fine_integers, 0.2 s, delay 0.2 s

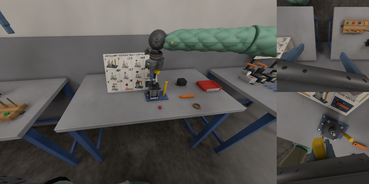R 651 -27 196, 0 1 -100, 76 -65 0, 17. L 546 656 448, 0 0 -100, 0 100 0, 110. Base. Camera 143 13 502, 76 8 -65, 10 -99 0
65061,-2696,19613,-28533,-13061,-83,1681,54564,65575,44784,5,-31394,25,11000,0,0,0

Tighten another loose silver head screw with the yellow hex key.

65034,-2545,19479,-31388,638,-74,80,54590,65570,44772,5,-31403,10,11000,-2,-2,0
